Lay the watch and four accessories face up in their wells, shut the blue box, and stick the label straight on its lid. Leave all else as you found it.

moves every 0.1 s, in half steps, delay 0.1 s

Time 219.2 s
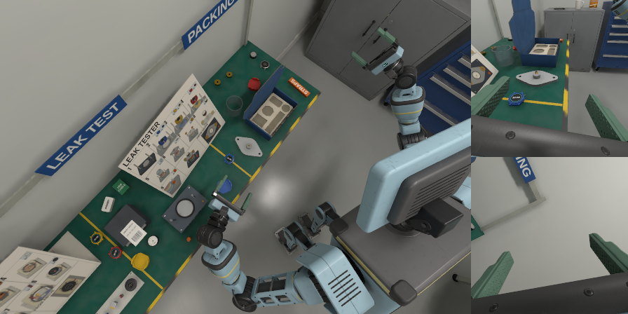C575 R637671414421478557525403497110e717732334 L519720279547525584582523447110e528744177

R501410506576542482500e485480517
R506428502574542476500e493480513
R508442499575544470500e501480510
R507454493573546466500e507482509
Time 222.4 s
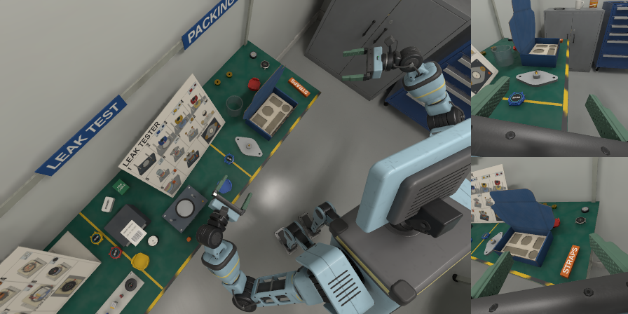C575 R622690397412544515519505598110e725697344 L519720279547525584582523447110e528744177

R507510507506500495500
hold
R500500500500500498500
hold
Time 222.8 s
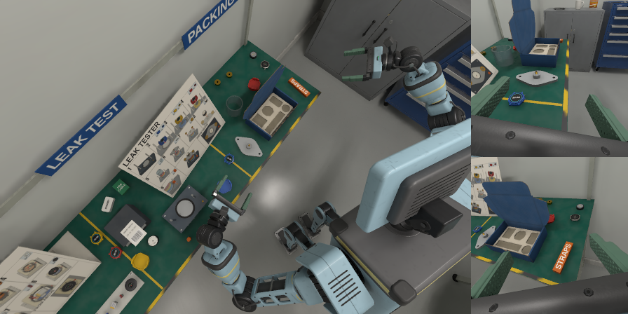C575 R624691398413547517519500598110e726697344 L519720279547525584582523447110e528744177

hold
L502498498
L511486491
L524470482
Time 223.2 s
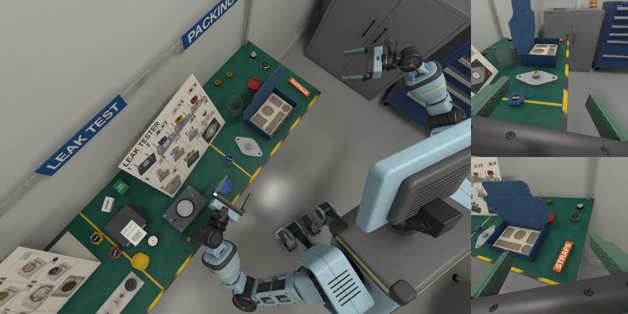C575 R624691398414547517519500598110e725696344 L519720279547525584582523447110e528744177

L539452469
L547440462
L543448467
L532464477
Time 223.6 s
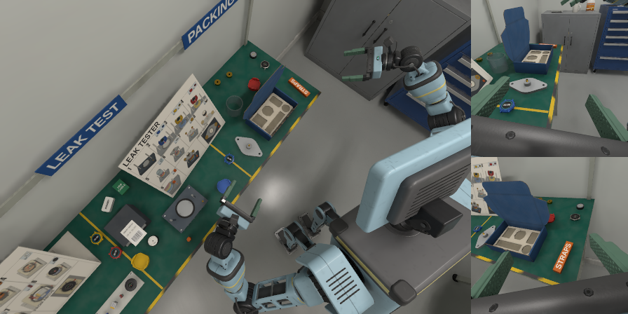C575 R624691398413547517519500598110e725696344 L527709272547525585582524448110e529742173

L515482487
L504494496
hold
hold
hold
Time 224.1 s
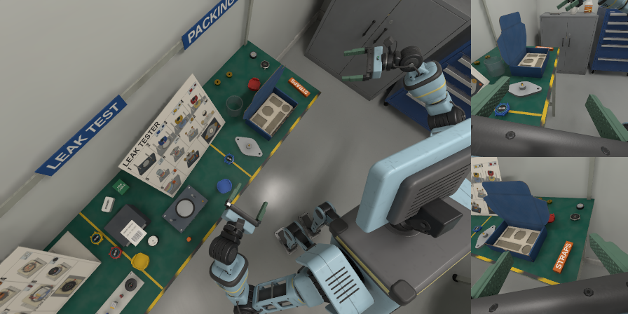C575 R624691398413547517519500598110e725696344 L530706270547525585582523447110e529741171

L498500502
L494500501502498502500
L486500503502494504500
L480500504503490506500
L471498508505486510500
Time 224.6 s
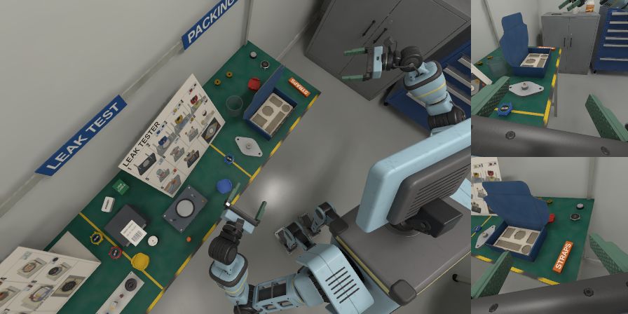C575 R624691398413547517519500598110e725696344 L529706270545525586582525449110e529741171

L463498507505484512500e501494492
Re498508500 L455496506507482515500e499490488
L447494506508478519500e501492488
L441492505508476523500e501494488
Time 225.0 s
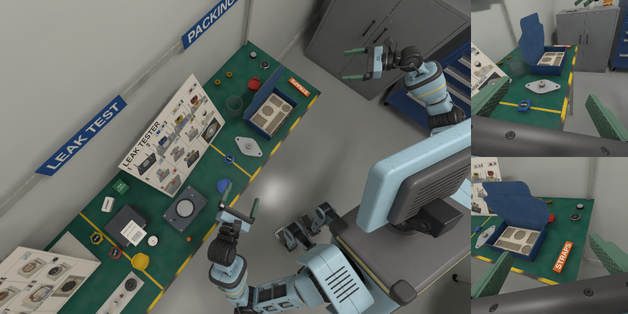C575 R624691398413547517519500598110e725697344 L521705272533525591585535460110e529740169

L436488501508474527500e501492488
L428484498510470529500e501492486
L422480493511468533500e501490484
L419474487511468537500e502488482
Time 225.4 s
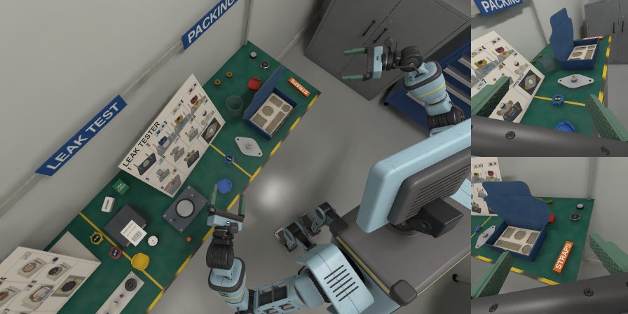C575 R624691398413547517519500598110e725697344 L507703272509523597582553480110e529739167

L415466481509468541500e500486482
L416460475508466545500e499486486
L416452469510464551500e502488482
L421444461507464555500e502486480
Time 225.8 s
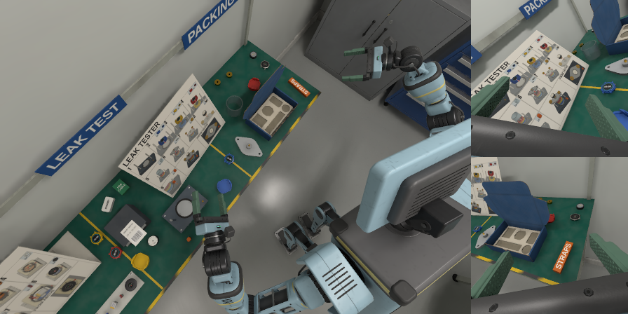C575 R624691398413547517519500598110e725697344 L488696268478514597564577503110e529736163

L427434456505464559500e502484482
L436426452505466563500e502484482
L446420447502466566500e502482480
L458414446500466570500e500482482
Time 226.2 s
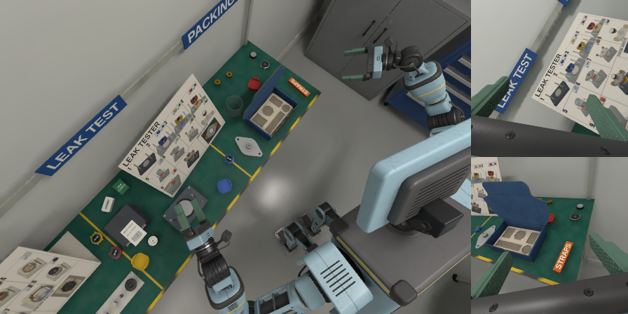C575 R624691398413547517519500598110e725697344 L472681258451494587520596518110e529732159

L474408448498466574500e499482484
L490408451494468576500e499480484
L506408454491468580500e499480486
L521412462489470581500e499480486
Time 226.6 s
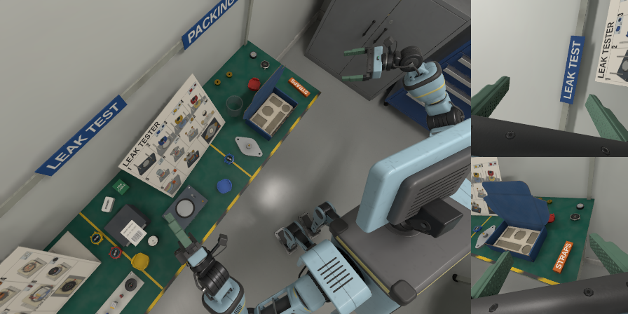C575 R624691398413547517519500598110e725697344 L466662247443466574462592513110e529727155

L537416469485472583500e499478486
L548426478481472585500e499478486
L557438489479472587500
L566452502477474586500
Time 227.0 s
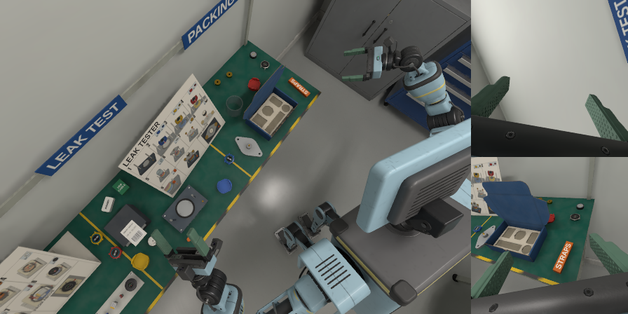C575 R624691398413547517519500598110e725697344 L473643240457442569414550489110e529722151

L569468510473478584500e497476490
L571484518469478586500e497476490
L570502526464478589500e495474492
L560518529465480585500e495474494
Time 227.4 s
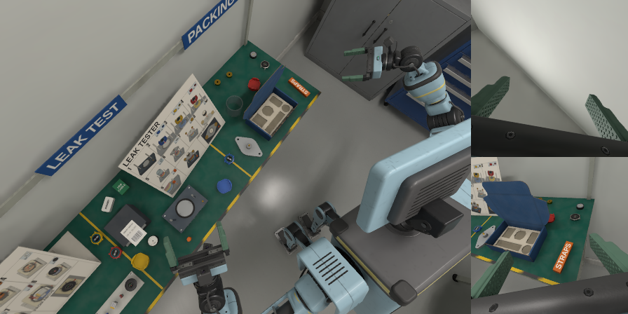C575 R624691398413547517519500598110e725697344 L488635242484438577406485469110e528716149

L547532532463480581500e495474494
L538546531459482579500e494476496
L524556528458482575500
L510564525456482573500
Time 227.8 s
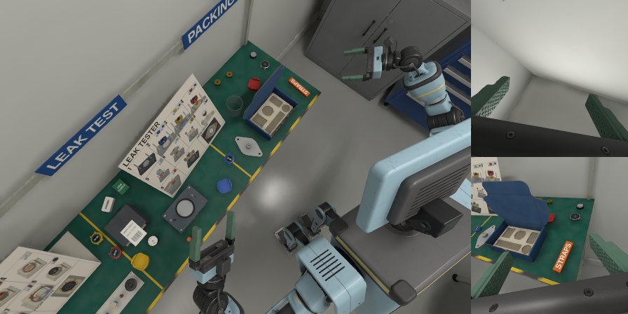C575 R624691398413547517519500598110e725697344 L499642248505461592441424471110e527711147

L497570518454484570500
L483570511454484566500
L470568501455484562500
L460566495453484558500
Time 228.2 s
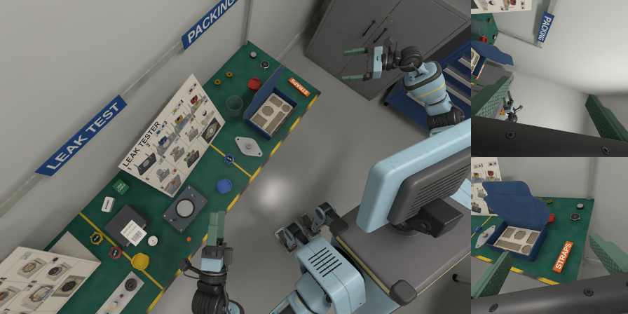C575 R624691398413547517519500598110e725697344 L499657252504498600492400499110e526705146

L453562486451484554500
L448554478454482550500
L444546469454482546500
L443538463456482540500
